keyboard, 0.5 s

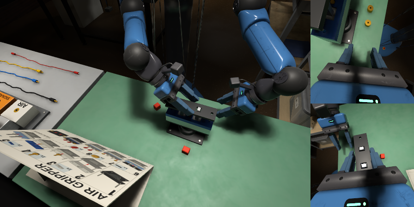R 80 427 308, 69 64 -32, -42 0 -91, 45. L 202 513 351, -53 82 24, 37 -3 93, 53. Base. Camera 1433, -7 80 60, 100 8 0

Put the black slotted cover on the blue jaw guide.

R> d1 f12 x9
